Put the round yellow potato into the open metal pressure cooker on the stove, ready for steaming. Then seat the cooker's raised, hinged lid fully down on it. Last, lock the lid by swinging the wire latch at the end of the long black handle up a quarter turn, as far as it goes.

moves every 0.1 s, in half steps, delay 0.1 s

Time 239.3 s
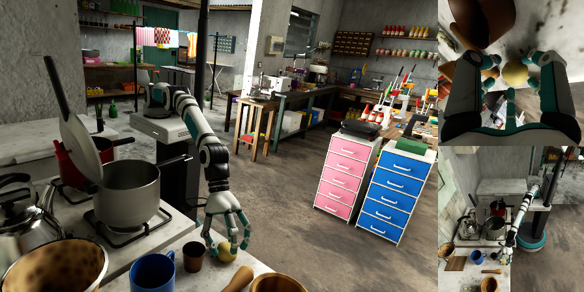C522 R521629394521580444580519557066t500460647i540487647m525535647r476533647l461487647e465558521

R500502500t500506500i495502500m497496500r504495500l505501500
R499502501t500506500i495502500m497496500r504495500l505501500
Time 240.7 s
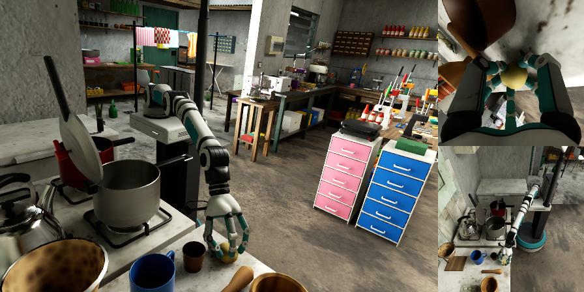C522 R522631393521580444580519557045t500475646i531489646m519528646r480526646l476492647e466564520

Ri479508490
hold
R498496507l521507488e501504499
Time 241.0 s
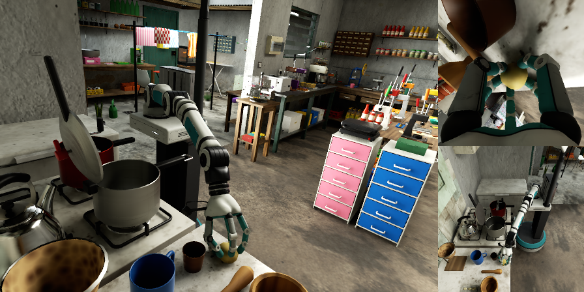C522 R522631393521580444580519557043t500476646i530489646m519527646r480525646l477493646e466564520

R498482507e501490499
R500464506e501478499
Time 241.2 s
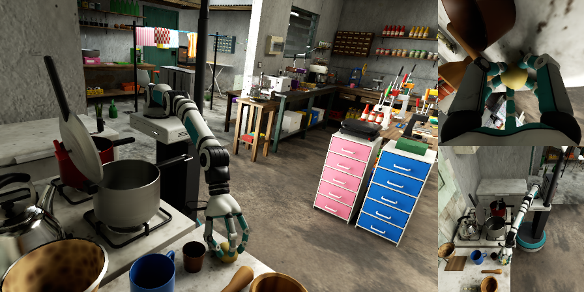C522 R521631394521581445580519557043t500476646i531490646m519528646r480525646l477493646e466563520

R498446504e501468499
R497450505e501468499
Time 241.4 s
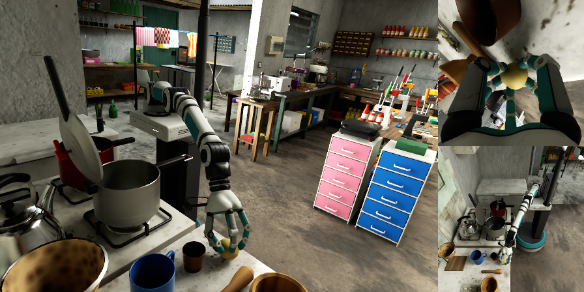C522 R522627393521580445580519557043t500476646i531490646m519528646r480525646l477493646e466560520

R497456505e501470499
R500460506e501474499
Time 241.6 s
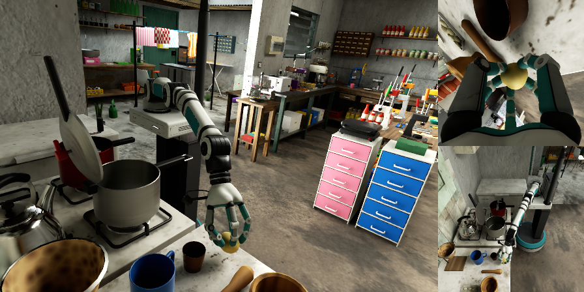C522 R521622394521580444580519557043t500476646i531490646m519528646r480525646l477493646e466555520

R500456506e501472499
R500458506e501474499
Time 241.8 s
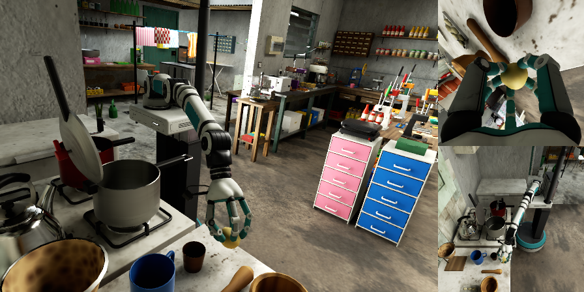C522 R522617393521580444580519557043t500476646i531490646m519528646r480525646l477493646e466551520

R498458504i479507490m487481490r516483489e501474499
R498454504e501470499
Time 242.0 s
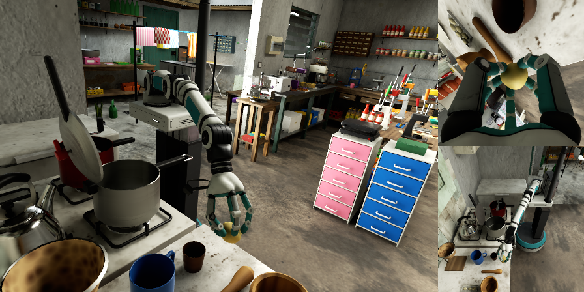C522 R522613393521580444580519557043t500476646i531490646m519528646r480525646l477493646e466547520

R498452507e501466499
R498458507e501472499
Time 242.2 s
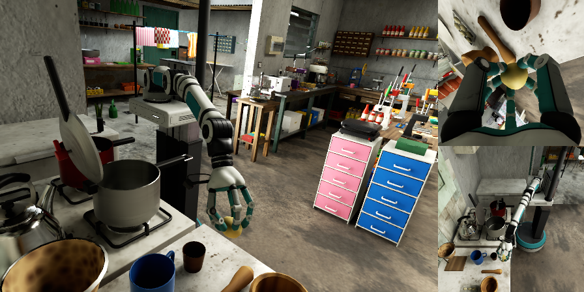C522 R522608393521580444580519557043t500476646i531489646m519527646r481525646l477493646e466542520

R498464507e501476499
R498472504l520507489e501482499
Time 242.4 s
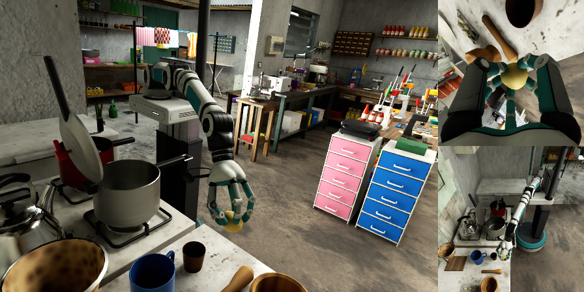C522 R522605393521580444580519557043t500476646i531489646m519527646r481525646l477493646e466538520

R498484504
hold
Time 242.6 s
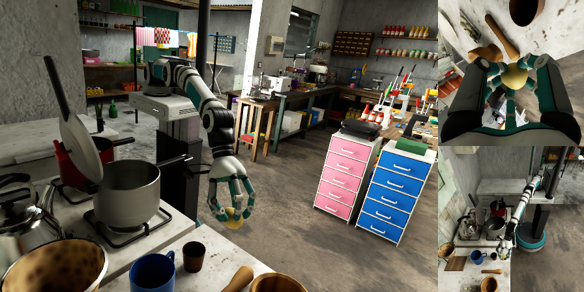C522 R522602393521580444580519557043t500476646i531489646m519527646r481525646l477493646e466535520

R498500507
hold
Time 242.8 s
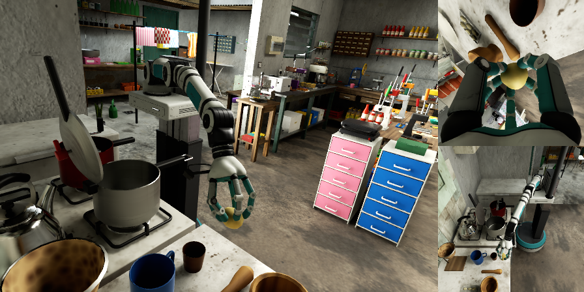C522 R522603393521581445580519557043t500476646i531489646m519527646r481525646l477493646e466535520

hold
R485484513503500503500
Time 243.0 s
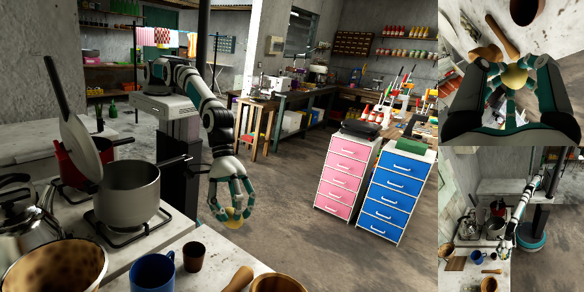C522 R522602393521580444580519557043t500476646i531489646m519527646r481525646l477493646e466534520

R469470519505498506500
R452452527506494510500
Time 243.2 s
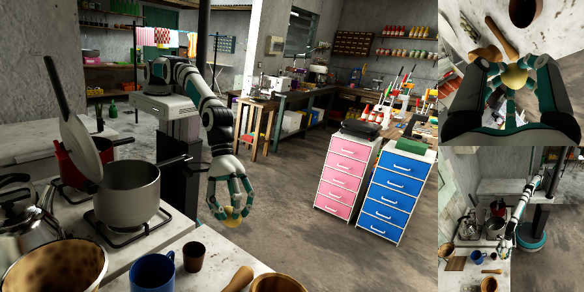C522 R520601394520582446580519558043t500476646i531489646m519527646r481525646l477493646e465532520

R437446534509494513500
R427440538510494515500
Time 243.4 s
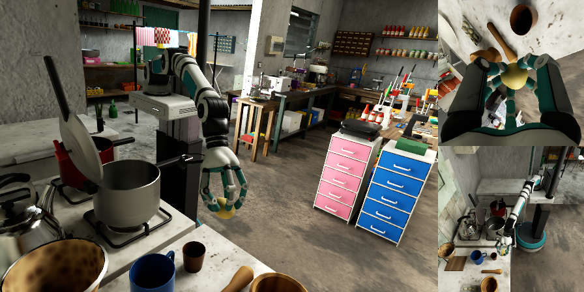C522 R514596397518584448577521560043t500476646i531489646m519527646r481525646l477493646e463524521

R421444541512492516500i479508490m486482490l519506490
R417452542513492518500
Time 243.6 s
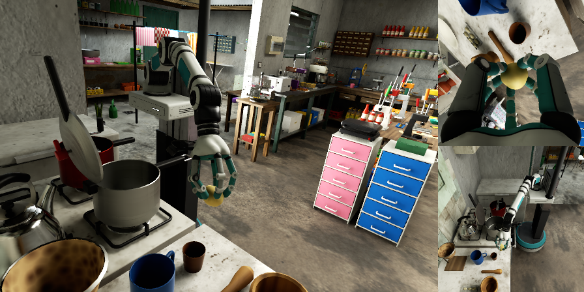C522 R506590401514586452575523563043t500476646i530489646m519527646r481525646l477493646e460514523

R414460544514492519500
R409470545514492519500
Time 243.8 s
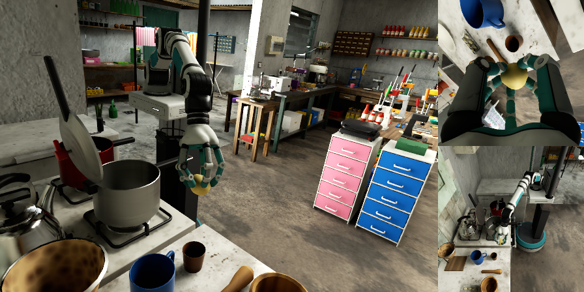C522 R497586405510589456571524566043t500476646i531490646m519528646r481525646l477493646e457506526

R408480547513492518500
R407492545513494518500
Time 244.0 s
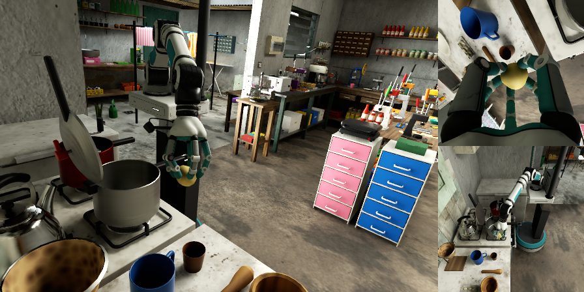C522 R487583410505592460567526569043t500476646i531490646m519528646r481525646l477493646e453500528

R405498547513494518500
R405500547513492518500
